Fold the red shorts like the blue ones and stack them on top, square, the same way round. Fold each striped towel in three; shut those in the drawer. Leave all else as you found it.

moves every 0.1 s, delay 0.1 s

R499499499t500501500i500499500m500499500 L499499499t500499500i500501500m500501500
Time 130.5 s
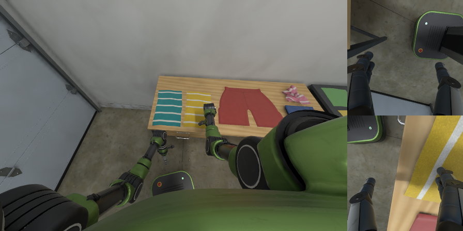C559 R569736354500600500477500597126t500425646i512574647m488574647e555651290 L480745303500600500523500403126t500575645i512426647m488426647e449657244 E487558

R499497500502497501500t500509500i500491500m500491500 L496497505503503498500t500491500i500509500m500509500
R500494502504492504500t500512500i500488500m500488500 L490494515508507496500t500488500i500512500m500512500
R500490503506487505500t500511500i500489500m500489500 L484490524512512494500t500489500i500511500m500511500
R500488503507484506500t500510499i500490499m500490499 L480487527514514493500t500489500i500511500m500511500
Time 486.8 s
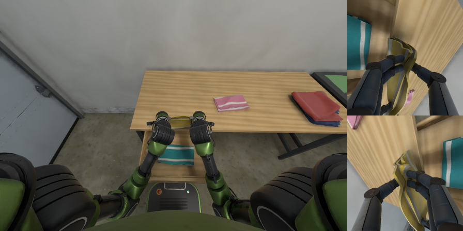C555 R530653342500586550479549416004t500489643i512511645m488509644e557660235 L484653342500586550480451585003t500511643i512491644m488491644e446660242 E500554

R486520466 L486519467
R492528480 L492528480500499500500
R497536491 L497535491
R500539496 L499538496
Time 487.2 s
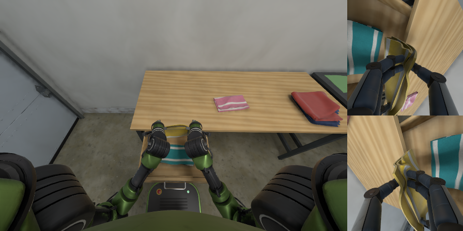C555 R526660332500586551479549416004t500489643i512511645m488509644e565658226 L480660332500586550479451584003t500511643i512491644m488491644e436659230 E500554

R500540497 L500538497
R500539497 L500539497
R500538496 L500539497
R500536496 L500537497
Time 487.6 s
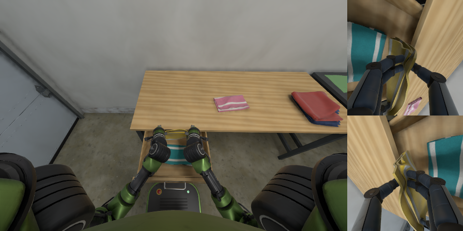C555 R526673331500586550479549415004t500489643i512511645m488509644e569657220 L480673331499587550479451585003t500511643i512491644m488491644e432658225 E500554

R500526497 L500526498
hold
hold
L499501499
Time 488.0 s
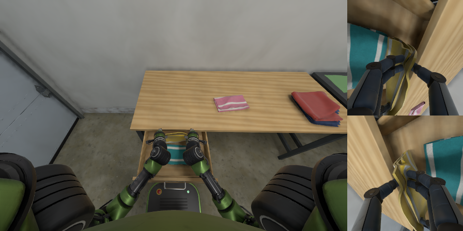C555 R526681330500586550479549415004t500489643i512511645m488509644e571656218 L480681330499587550479451585003t500511643i512491644m488491644e430657222 E500554

hold
hold
hold
hold
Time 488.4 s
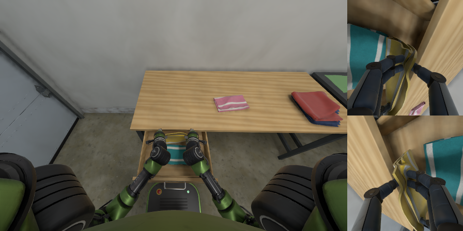C555 R526681330500586550479549415004t500489643i512511645m488509644e571656218 L480682330499587550479451585003t500511643i512491644m488491644e430657222 E500554

hold
hold
hold
hold
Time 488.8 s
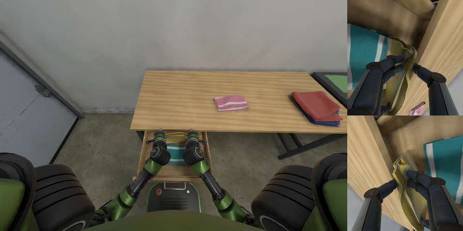C555 R526681330500586550479549415004t500489643i512511645m488509644e571656218 L480681330499587550479451585003t500511643i512491644m488491644e430657222 E500554

hold
hold
hold
hold
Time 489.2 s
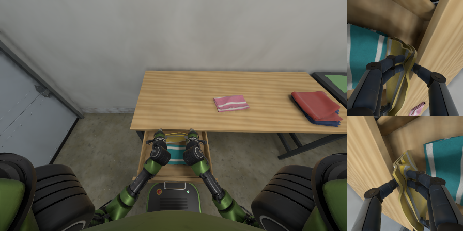C555 R526681330500586550479549415004t500489643i512511645m488509644e571656218 L480681330499587550479451585003t500511643i512491644m488491644e430657222 E500554

hold
hold
hold
R501505494 L500505498
R501510488 L500510497
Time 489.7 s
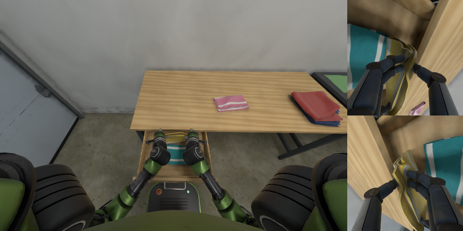C555 R526681330500586550479549415004t500489643i512511645m488509644e571656218 L480681330499587550479451585003t500511643i512491644m488491644e430657222 E500554

R501514483 L501514496
R501515481 L501515495
R501515480499500500500 L500515490499500500500
R500515479498500500500 L500515485498500500500
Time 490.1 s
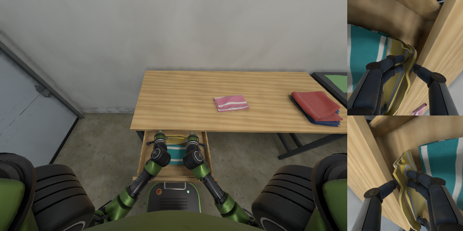C555 R526685326500586550479549415004t500489643i512511645m488509644e575655215 L480685329499587550479451585003t500511643i512491644m488491644e429657222 E500554

R500515479497500500500 L499514480497500500500
R500515479497500500500 L499514478497500500500
R501516478496500500500 L500516475497500500500
R500518477496500500500 L499518474496500500500
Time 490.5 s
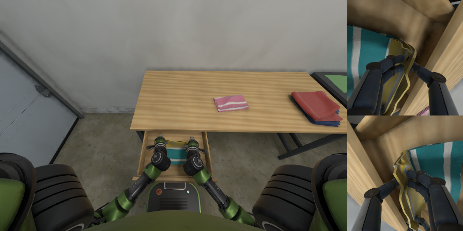C555 R526690319500588548479547414004t500489643i512511645m488509644e580653213 L480690324500588548479453586003t500511643i512491644m488491644e425656220 E500554

R500520477495500500500 L500520473496500500500
R500521477495499500500 L499521473495500500500
R500520479495499500500 L500520475495500500500
R500519482496500500500 L500520477495500500500
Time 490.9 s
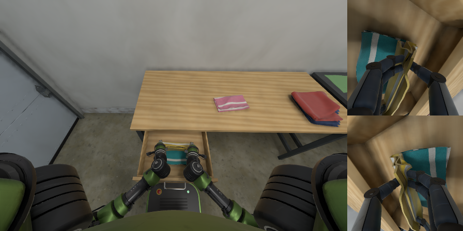C555 R526697312500590544479542412004t500489643i512511645m488509644e585651212 L480697315499590544479457588003t500511643i512491645m488491644e420654218 E500554

R500519484495500500500 L500519479495500500500
R501519485495500500500 L499519481495500500500
R500516487496500500500 L499516484
R500513489496500500500 L500513488497500499500t500482491
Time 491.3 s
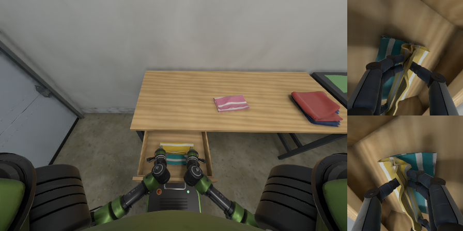C555 R526703306499592539480538410004t500489643i512511645m488509645e588650213 L480703308499592539479462590003t500511643i512491645m488491645e416653218 E500554

R500511491497500500500i500486494 L500511490497499500500
R500509493497500500500 L499509492497499500500
R500506495 L500506494497500500500i500513494
hold
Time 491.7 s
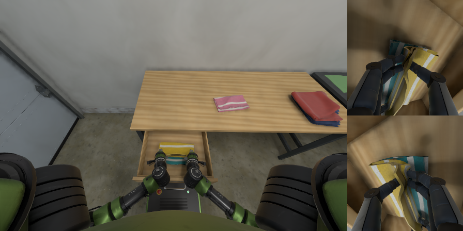C555 R526707303500594535480534408004t500489643i512511645m488509645e589649213 L480707304499593536479465591003t500511643i512491645m488491645e414653219 E500554

L500501498
Lt500482491
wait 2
R500500499499500500500
R499499496496500500500t500514493i500490496m500491496 L500499496497499500500t500486493i500509496m500509496
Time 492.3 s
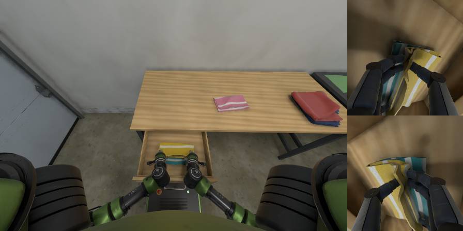C555 R526708302500594534479534408004t500489643i512511645m488509645e589649213 L480708303500594534479467592003t500511643i512491645m488491645e414653219 E500554

R498498492492500500500t500498499i500504500m500505500 L501498492493499500500t500502499i500495500m500495500
R498497489489500500500t500482502i500518502m500519502 L502497489489500500500t500518502i500481502m500481502
R497497488488500500500t500477503i500521502m500523502 L503497488488500500500t500523503i500477502m500478502
R497497488488500500500t500478502i500519501m500520501 L503497487488500500500t500522502i500480501m500480501
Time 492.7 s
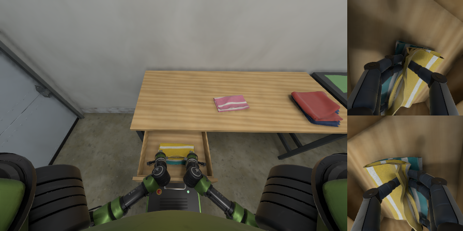C555 R526708300500596528479527406014t500485643i512516646m488515645e588650213 L481708301500596528478472594013t500515643i512485645m488485645e415653219 E500554

R497497488489500500500t500490500i500509500m500510500 L503497488488500500500t500511500i500490500m500490500
R498498492492500500500t500497500 L503498491t500503500
R498499495
hold
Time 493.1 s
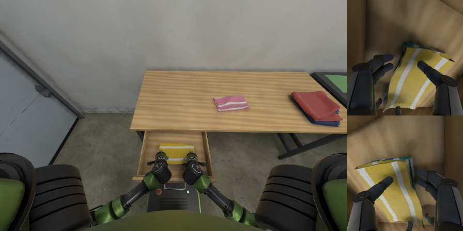C555 R525707296500599516479515403051t500465645i512533647m488533646e586651213 L482707297500599516479485596051t500535645i512467647m488467646e417654219 E500554

hold
hold
R500483505 L499483503
R500466511 L498466508
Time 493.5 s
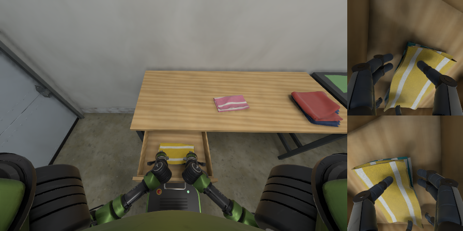C555 R525707296500599514479514403050t500466646i512533647m488533646e586651214 L482707297500599514479486597050t500534646i512467647m488467646e417654219 E500554

R501452523 L498453519
R503448531 L499449529
R504447538501500500500 L500448537501500500500
R504448542 L501448541
